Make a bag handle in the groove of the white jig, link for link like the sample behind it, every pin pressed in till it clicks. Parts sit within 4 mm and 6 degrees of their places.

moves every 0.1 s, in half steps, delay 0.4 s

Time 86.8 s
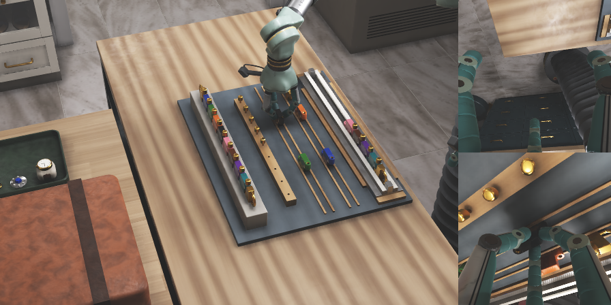C543 R527803620500600500569500573015t500486648i513508647m485509647e567729677 L616741489500600500436500577142t500582647i571459647m429459647e684695474

R503494497i493496496
R503480500
R504462499
R517442498
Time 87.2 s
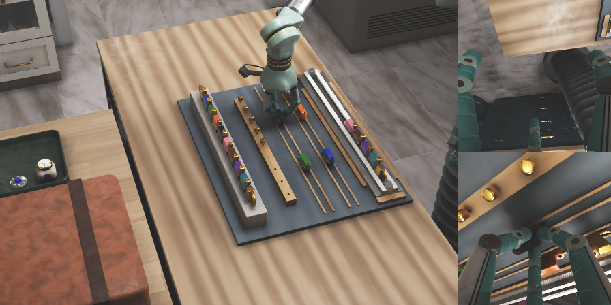C543 R527803620501600500569500573012t500487647i511506646m486508646e567729677 L616741489500600500436500577142t500582647i571459647m429459647e684695474

R537434497
R571442494i492495496m509494495
R603458490500498500500t500508496i492495495
R626478489i491495495m510493494
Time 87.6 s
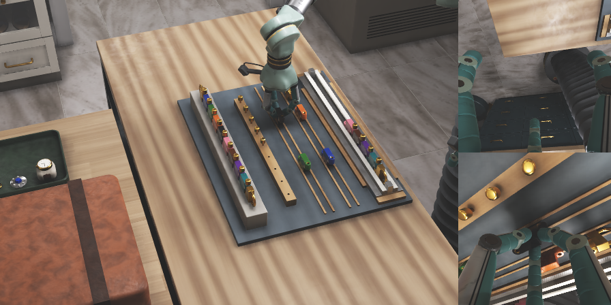C543 R527801620500600500569500573012t500487646i511507646m486508646e567728677 L616741489500600500436500577142t500582647i571459647m429459647e684695474

R633488488t500509496m511493494e514494525 Le494502502
R631498490t500510495i490494494m512492493
R624504488
R603512490
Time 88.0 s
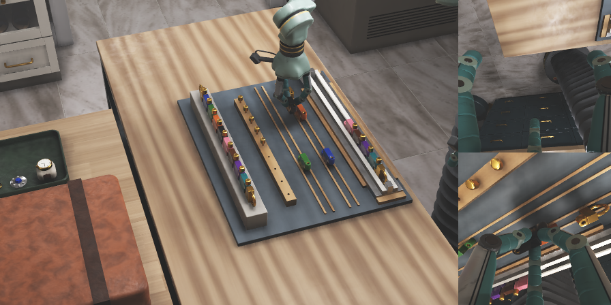C543 R536792619500600500568500573012t500487646i511507646m486508646e569726681 L616741489500600500436500577142t500582647i571459647m429459647e684695474

R576514493
R544510496
R521504497500498500500
hold
